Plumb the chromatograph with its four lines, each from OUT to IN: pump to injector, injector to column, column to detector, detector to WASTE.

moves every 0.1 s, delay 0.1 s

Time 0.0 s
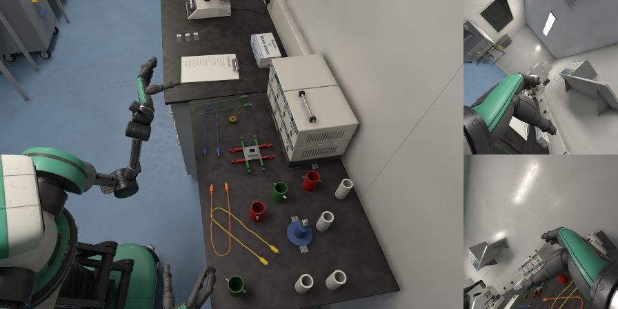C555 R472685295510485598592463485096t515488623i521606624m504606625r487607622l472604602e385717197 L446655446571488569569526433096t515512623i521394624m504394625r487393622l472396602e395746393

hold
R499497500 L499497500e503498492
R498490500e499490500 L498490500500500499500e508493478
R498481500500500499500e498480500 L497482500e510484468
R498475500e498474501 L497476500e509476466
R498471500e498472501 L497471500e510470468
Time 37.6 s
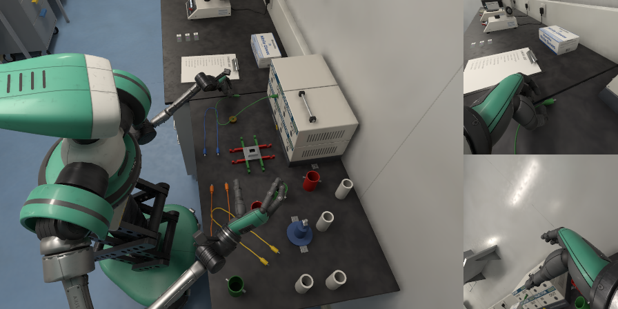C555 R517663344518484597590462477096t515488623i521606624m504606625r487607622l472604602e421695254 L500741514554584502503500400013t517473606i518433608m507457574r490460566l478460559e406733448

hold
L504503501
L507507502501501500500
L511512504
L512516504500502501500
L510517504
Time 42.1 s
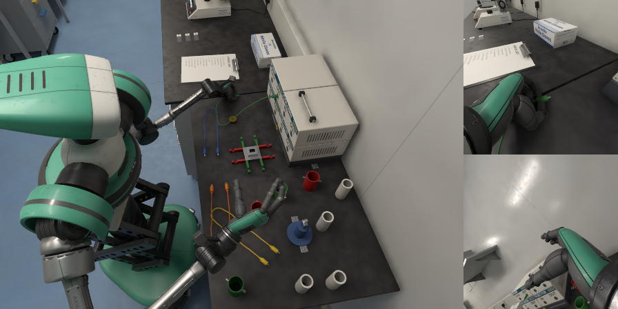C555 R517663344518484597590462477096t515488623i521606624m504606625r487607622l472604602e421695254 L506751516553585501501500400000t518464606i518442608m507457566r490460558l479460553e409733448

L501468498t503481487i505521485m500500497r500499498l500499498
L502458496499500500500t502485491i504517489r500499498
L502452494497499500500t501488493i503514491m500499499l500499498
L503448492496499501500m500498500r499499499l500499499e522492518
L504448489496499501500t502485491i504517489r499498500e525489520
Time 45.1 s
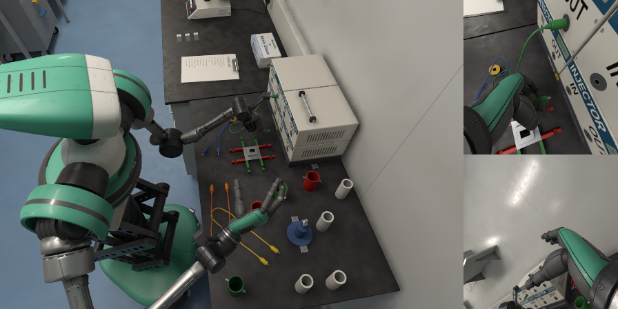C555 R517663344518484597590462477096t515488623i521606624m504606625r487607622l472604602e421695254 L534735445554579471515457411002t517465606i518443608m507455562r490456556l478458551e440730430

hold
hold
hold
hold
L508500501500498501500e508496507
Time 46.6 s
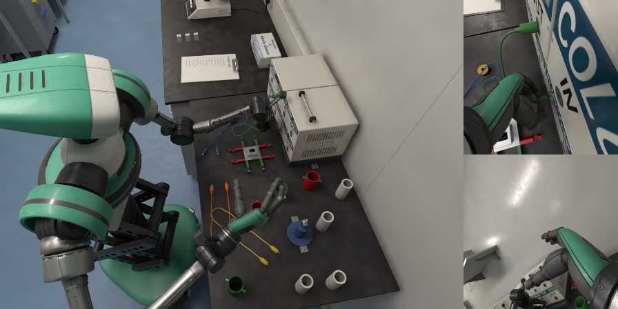C555 R517663344518484597590462477096t515488623i521606624m504606625r487607622l472604602e421694254 L547736446553581475524457413002t517465606i518443608m507455562r490456556l478458551e451723439

Lt504478486i505522484
Lt504474482i506525480
L503500500t504473481i506526479
L506500501t505473481
L507499501
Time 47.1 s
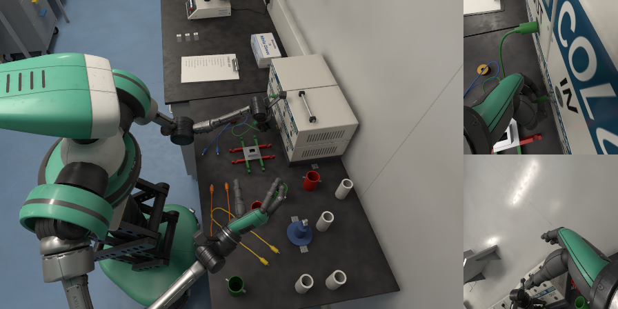C555 R517663344518484597590462477096t515488623i521606624m504606625r487607622l472604602e421694254 L547736446553581475524457413001t517465606i518443608m507455562r490456556l478458551e452723439

L508499501
L509500501
L510500501
L510500501
L511499502
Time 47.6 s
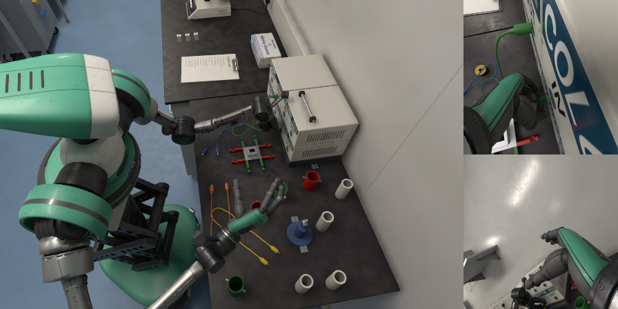C555 R517663344518484597589462477096t515488623i521606624m504606625r487607622l472604602e421694254 L549736447552581475524457413001t515464605i518442608m507455562r490456556l478458551e453722439

L512498502
L501501500500500500500
L500500500
hold
hold
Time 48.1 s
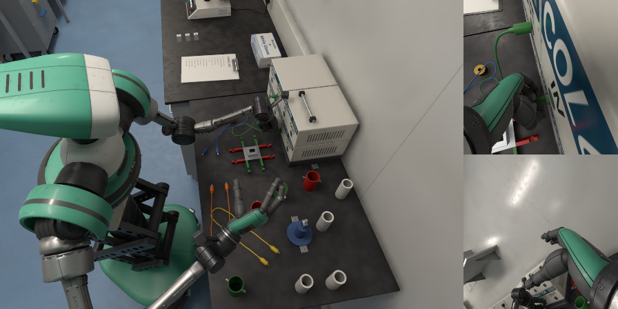C555 R517663344518484597590462477096t515488623i521606624m504606625r487607622l472604602e421694254 L549736447552581475524457413001t515464605i518442608m507455562r490456556l478458551e453722438

hold
hold
L501499500
L500499500
L499499500
Lt506474481
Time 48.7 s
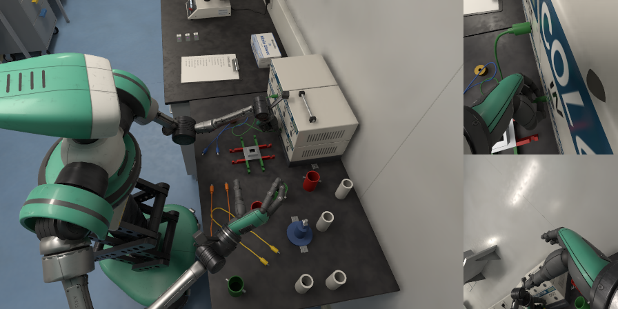C555 R517663344518484597590462477096t515488623i521606624m504606625r487607622l472604602e421694254 L549736447552581475524457413001t515464606i518442608m507455562r490456556l478458551e453722438

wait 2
Lt505476482i506526480
L499499500t504479486i505523484m500500499r500500499l500500499
Lt504483489i504519487m500499498r500499498
Lt503487492i503515490
Lm499500500r499500500
Lt503488493i503514492m500501501
Lt503485491i503516490l500500501
Lt503482488i504519487m500500501r500500501
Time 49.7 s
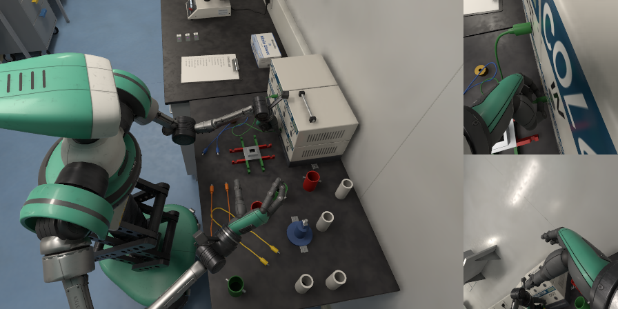C555 R517663344518484597590462477096t515488623i521606624m504606625r487607622l472604602e421694254 L549736447552581474524457413001t516465606i518443608m507455561r489456555l478458550e453722438

R500498498502500502500 Lt504479486i505521485
R500496497505499504500 Lt504477484i505523483m500500501
R500495495507498506500
R500493494509497507500
R501491492511497509500
R502490490513497511500 Lt503481487i504520486m500500499r500500499
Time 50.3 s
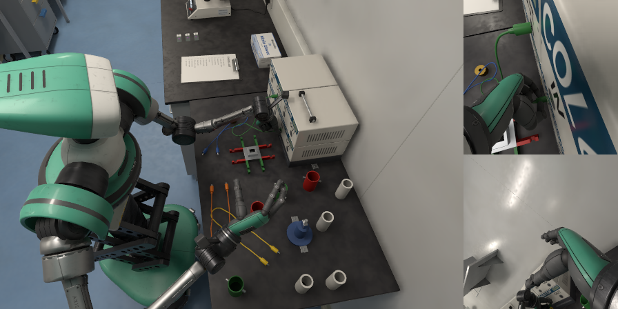C555 R517661342517476596593471477096t515488623i521606624m504606625r487607622l472604602e420694254 L549736447552581474524457413001t516465606i519443608m507455563r490456556l477458551e453722438

R502489489516496513500e497499498 Lt503482488i504519487
R502489487518495515500e497497498 Lt502486491i503515490
R502488486520494516500e496498498
R502488485523493518500 Li503515491
R502488484525492519500 Lt503485490i504516489m500500501
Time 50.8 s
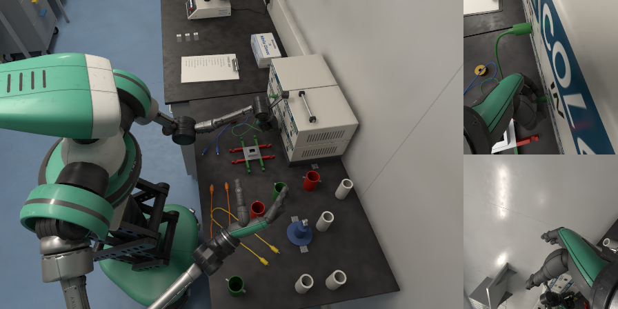C555 R519654335518450585598505482096t515488623i521606624m504606625r487607622l472604602e418694253 L549736447552581474524457413001t515465606i518443608m507455562r490456555l477458550e453722438

R503488482526491520500 Lt503482488i504519487r500500501
R503489482528490521500 Lt504479486i505521485
R503490482530489522500 Lt504477484i505523483
R503491482531489523500e494497497 Lt505475481i506525480
R502493482533488523500e493498498 Lt505474480i506526479
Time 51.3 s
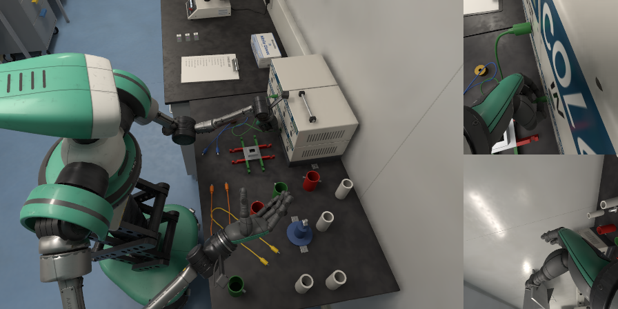C555 R521648326528424559591540508096t515488623i521606624m504606625r487607622l472604602e416694252 L549736447552581474524457413001t515465606i518443608m507455562r490456556l478458551e453722438

R501494484534487524500e493499498 Lt504476482i505524481
R501495486535485525500e493499498 L499499500500500499500t505474480i506526478
R500497488536484525500 Lt505475481i506525480
R499497490537484525500 Lt504479485i505522484m500500499r500500499
R497499493538484525500 Lt504478483i505524482
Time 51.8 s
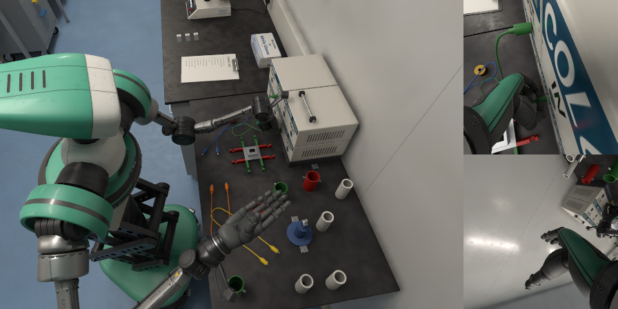C555 R523645316554418518561553559096t515488623i521606624m504606625r487607622l472604602e412692251 L549736447553581474524457413001t515464606i519442608m507455563r490456556l478458551e453722438

R495498496538483525500 Lt504480486i505521485
R493496498538483524500e494500499 Lt504477483i505524482
R492493499537483523500e495501500 Lt503481486i504521485
R491489500537483521500e496503501 Lt502485490i503517489
R490486499537483520500e497503501
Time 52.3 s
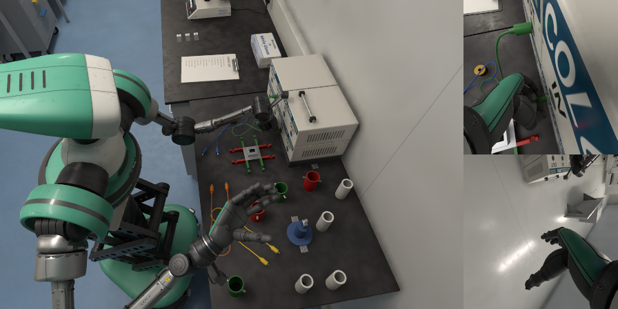C555 R521645313584446491520515597096t515488623i521606624m504606625r487607622l472604602e408691250 L549736447553581474524457413001t515464606i519442609m507455562r490457555l478458550e453722438

R491487495538485521500e497504502 Lt502482488i503519487
R495491489541486525500e496505501 Lt503480485i503521484m500500501
R499497483545488531500 Lt504477483i504524482
R500505479549489536500 Lt505475481i505526480
R499510478551490540500 Lt504477483i505524482
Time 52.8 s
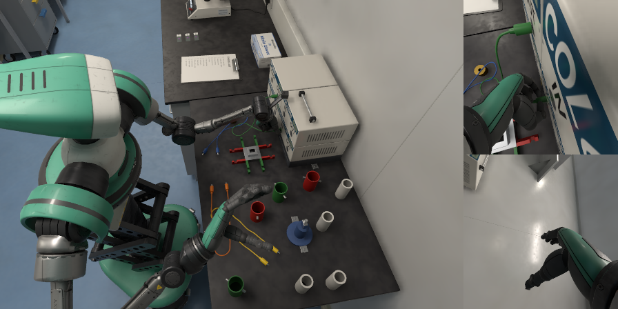C555 R519642309600494493503448585096t515488623i521606624m504606625r487607622l472604602e406692250 L549736447553581474524457413001t515464606i519442609m507455562r490457555l478458550e453722439

R496514480552491542500e491502501 L499499499t505475481i506526480
R492517483551493542500e491502501 Lt505474479i506526478
R489522486547496543500e491501500
R486529489540498545500e491498498
R482532491531501543500e491494498 Li506527478
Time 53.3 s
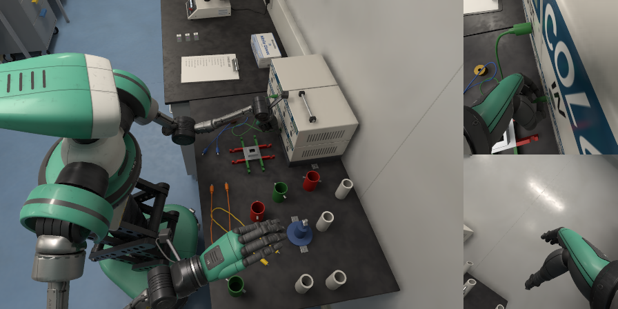C555 R515652301578554532551416517096t515488623i521606624m504606625r487607622l472604602e401693250 L549736447553581474524457413000t515464606i518442609m507455563r490457555l478458550e453722438

R480534493523503540500e491493497
R478533493516504537500e493492497
R477530494512504534500e493491496
R476526495509504530500
R476522496508504528500
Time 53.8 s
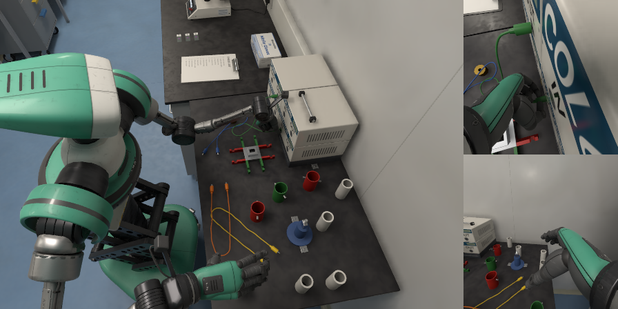C555 R503670298534574558594468486096t515488623i521606624m504606625r487607622l472604602e397690249 L549736447553581474524457413000t515464606i519442609m507455563r490457555l478458550e453722438

R476518496507504525500
R478514496505503522500
R479512497504503519500
R482509497503503517500
R485507498502502514500
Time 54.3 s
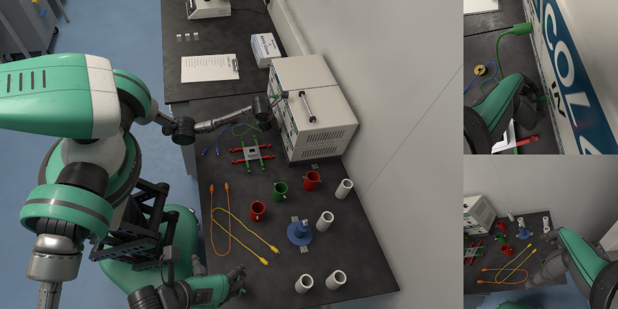C555 R489680297505575566596515477096t515488623i521606624m504606625r487607622l472604602e395688248 L549736447553581474524457413000t515464606i519442609m507455563r490457555l478458550e453722438

R488505498501501511500
R491503498501501507500e496494498
R494502499500501504500e497496499
hold
hold
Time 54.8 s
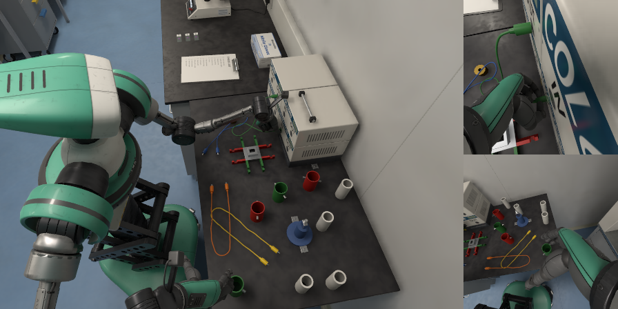C555 R484682296495573568592529475096t515488623i521606624m504606625r487607622l472604602e394686248 L549736447553581474524457413000t515464606i519442609m507455563r490457555l478458550e453722438

hold
Lt503483489i504518488
Lt500497498i500504498
Lt500501500i500499500
Lt500502500i500499500
Lt500502500i500499500
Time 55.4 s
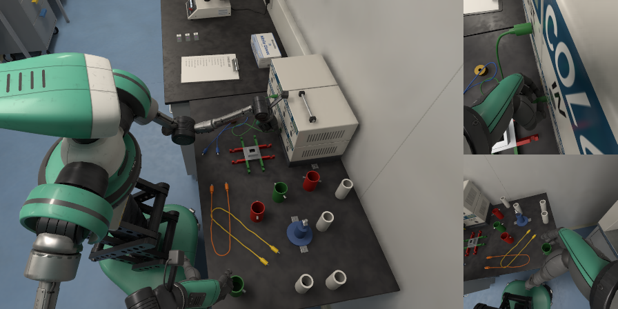C555 R484682296495573568592529475096t515488623i521606624m504606625r487607622l472604602e394686248 L549736447553581474524457413002t515465606i518441609m507455563r490457555l478458550e453722438

Lt500502499i500498499
Lt501507501i500494499m500501503r500502502l500501501
L500499500t502505500m500502507r500501503l501502505
Lt502503500i500497499m500502507r500502507l501503505
L500498501t501502500i499498500m500501507r500501504l501501504
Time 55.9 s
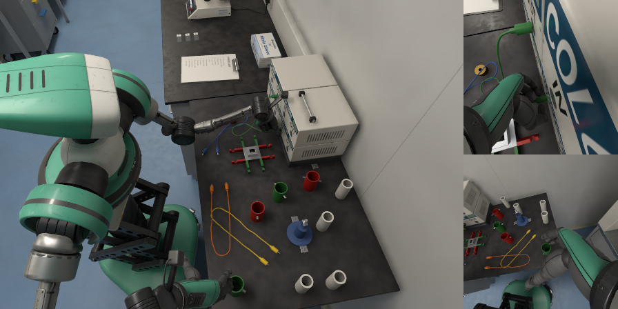C555 R484682296495573568592529475096t515488623i521606624m504606625r487607622l472604602e394686248 L549736447553581474524457413011t516472606i518435608m507457567r490458558l478460553e453722438

L498496502m500500505r500503504
L496490502r500502503l501500502
L493484502500501499500r500501503l500500502
L490479500501502499500m500499501
L488479494502505500500r500499502l500500502
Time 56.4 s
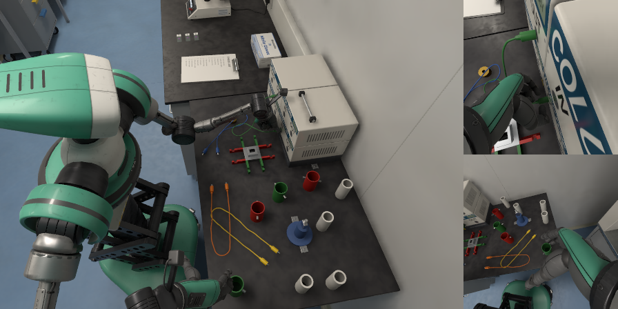C555 R484682296495573568592529475096t515488623i521606624m504606625r487607622l472604602e394686248 L547731447553580474523457413014t517473606i517433608m507457573r490461564l478460558e452722439

L489481484504508500500
L492487473506511500500
L494493464506512499500e497503497
L494497456506512499500e497504494
L494498450506512499500e500502495
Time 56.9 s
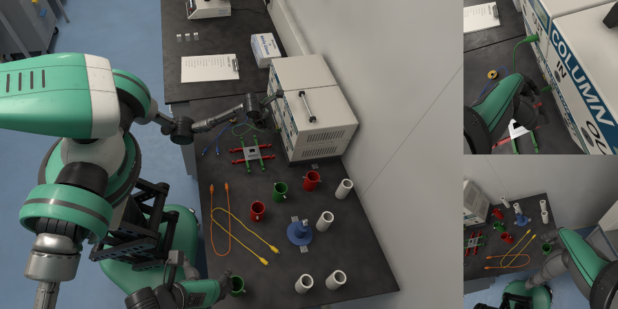C555 R484682296495573568592529475096t515488623i521606624m504606625r487607622l472604602e394686248 L542724437550582473509464407014t517473606i517433608m507456574r490460566l478460559e451723439

L494498446505511499500e504499496
L494498444504510499500e505498491
L494498444504509499500e506498483
L494497443504509499500e506498479
L493498443504510499500e506497477
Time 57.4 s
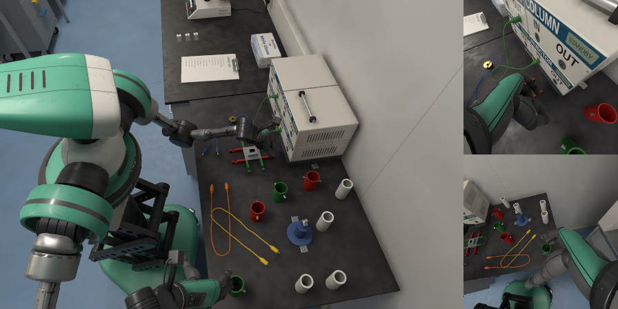C555 R484682296495573568592529475096t515488623i521606624m504606625r487607622l472604602e394686248 L539723407546584472489473404014t517473606i517433608m507456574r490460566l478460559e454722432

L494498443504510498500e505497476
L494500444504509498500e505496475
L494500443503509498500e505495475
L493501443503510498500e505494475
L493501443504510497500e511489481
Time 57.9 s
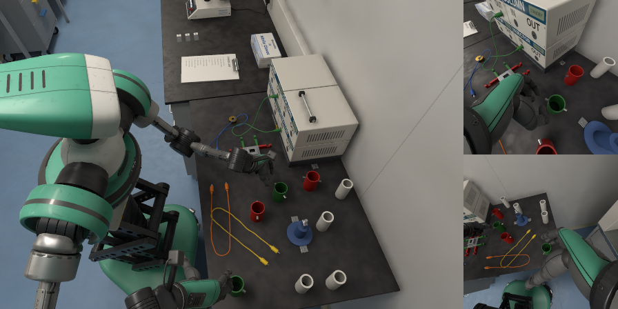C555 R484682296495573568592529475096t515488623i521606624m504606625r487607622l472604602e394686248 L535723380544585470474480405014t517473606i517433608m507456574r490460566l478460559e456721421

L493502444504509497500e518483487
L494503445503509497500e521477489
L494505445503510498500e521475487
L494509447504511497500e519474485
L494516451504512497500e516477487
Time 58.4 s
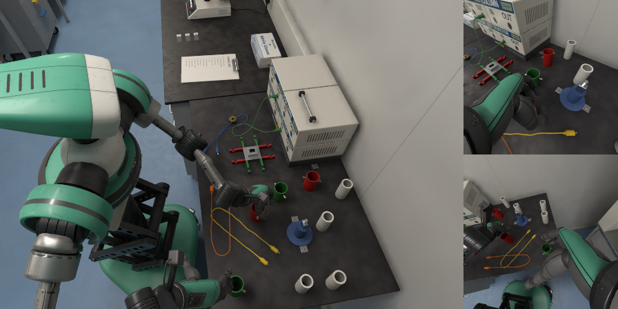C555 R484682296495573568592529475096t515488623i521606624m504606625r487607622l472604602e394686248 L532724350544584469457489410014t517473606i517433608m507456574r490460566l478460559e464711412

L495522457504513496500e512480489
L497527466503513496500e509484492
L498526475503511497500e507487495
L498520484502508498500e506490497
L499512491501505499500e504493498
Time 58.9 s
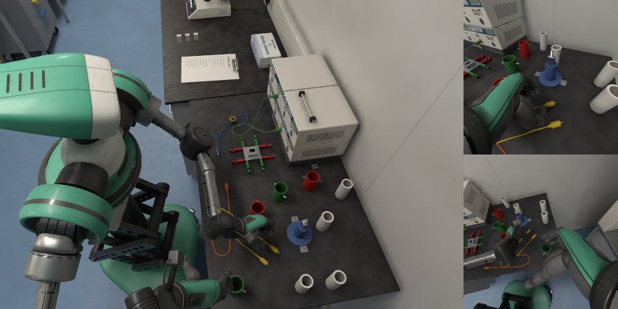C555 R484682296495573568592529475096t515488623i521606624m504606625r487607622l472604602e394686248 L529737328543584466438500422014t517473606i517433608m507456574r490460566l478460559e471700406

L500505496e502496500
hold
R499500500
hold
hold
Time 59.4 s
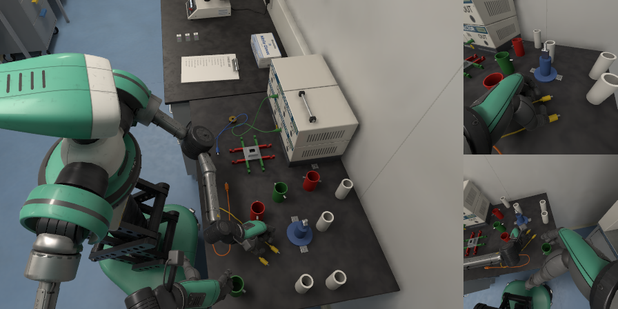C555 R484682296495573568592529475096t515488623i521606624m504606625r487607622l472604602e394686248 L529739326542584465436501423014t517473606i517433608m507456574r490460566l478460559e471699406

L503503501
L508508502e503496501
L514514503500501501500e506490502
L518518504499501501500e507488501
L515520504499501500500e503494500
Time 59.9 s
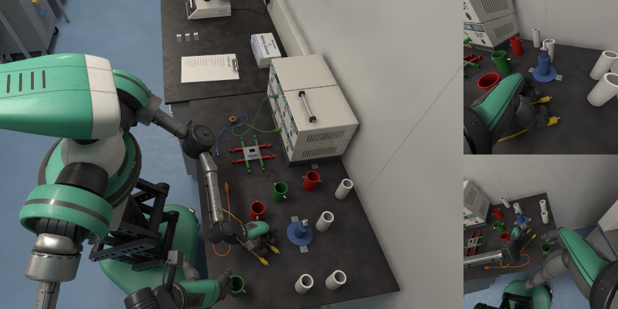C555 R484682296495573568592529475096t515488623i521606624m504606625r487607622l472604602e394686248 L532742327542584465435500424014t517473606i517433608m507456574r490460566l478460559e472698406

L509519503
L504514501
L501509500
hold
hold
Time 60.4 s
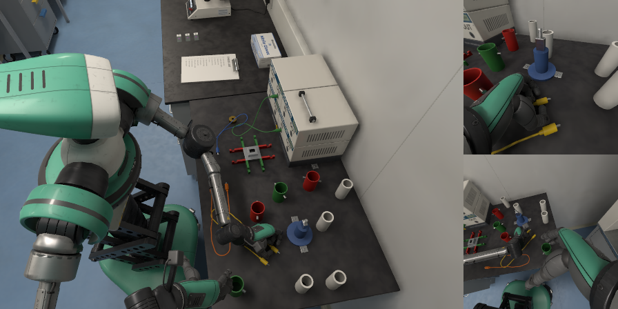C555 R484682296495573568592529475096t515488623i521606624m504606625r487607622l472604602e394686248 L537750328541583464435500424014t517473606i517433608m507456574r490460566l478460559e472697405

hold
hold
hold
L500500500
hold
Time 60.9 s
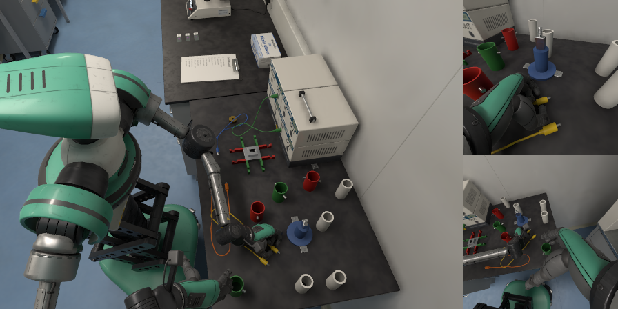C555 R484682296495573568592529475096t515488623i521606624m504606625r487607622l472604602e394686248 L537751328541583464434500424014t517473606i517433608m507456574r490460566l478460559e472697405

L500501500
hold
Lt501495500i501506500
hold
hold
Lt500498500i501505500
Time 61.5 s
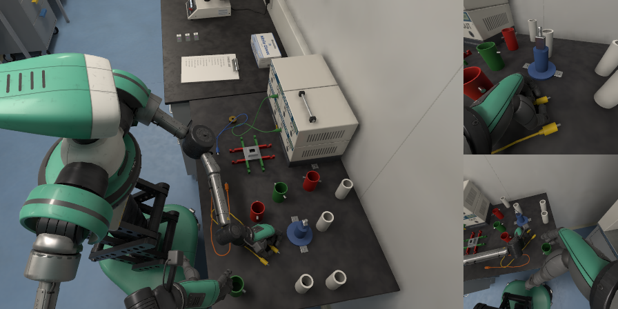C555 R484682296495573568592529475096t515488623i521606624m504606625r487607622l472604602e394686248 L537751328541583464434500424009t518470606i518437608m507456574r490460566l478460559e472697405

Li501505500
Lt499498500i500505500
Lt500497498i500505497
Lt502484492i503516490m500500497r500500498l501500498
Lt504474484i506524482r500500497
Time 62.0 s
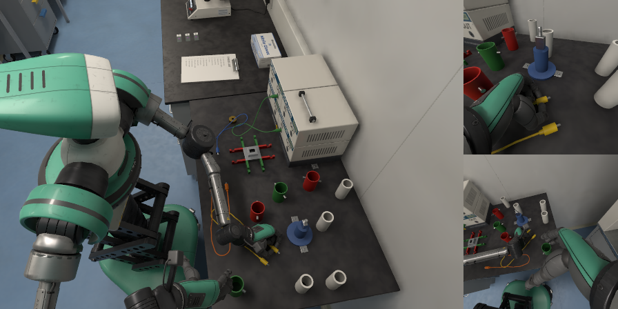C555 R484682296495573568592529475096t515488623i521606624m504606625r487607622l472604602e394686248 L537751328541584464434500424004t518468606i518443608m507456574r490460566l478460559e472697405

Lt503474483m500500497l501500497
Lt504472481i507525479m500500497r500500497
Lm500500497r500500497l500500498
Lt503476484i506523482m500500497r500500497l500500498
Lt503480488i505520486m500500497r500500497l500499498
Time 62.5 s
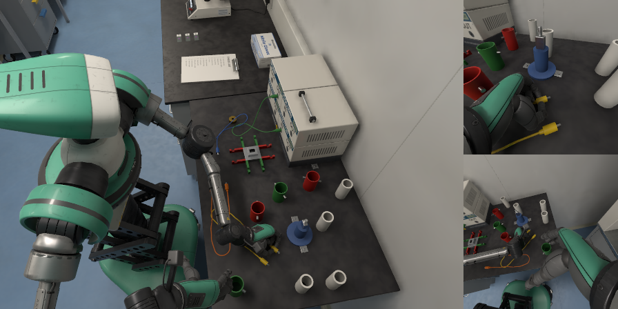C555 R484682296495573568592529475096t515488623i521606624m504606625r487607622l472604602e394686248 L537751328541584464434500424001t518465606i518443608m507456569r490460562l479460556e472697405

Lt502484491i504517489m500500497r500499497l500499498
L500499500t502480488i504520486m500500497l500499498
L500496500t502478485i505522483m500500497r500499498l500499498
L500490500t503478485m500500497r500499498l500499498
L500481500t502482489i504519487r500499498l500499498
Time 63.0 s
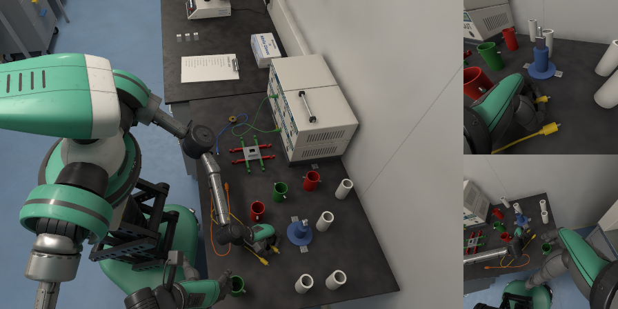C555 R484682296495573568592529475096t515488623i521606624m504606625r487607622l472604602e394686248 L537750328541584464435500424001t518465606i519443608m507456564r490459558l478459552e472697405

L499471501t502486492i503515490m500499498r500499498l500499498
L498461503499499501500t502487493i503514491r499499499e512481509
L495456508499498502500r499498499e515474512
L491454512498496502500t502484491i504516489m500500501l500500501e515473515
L487454516497494503500t502481489i504519487r500499500e513476517
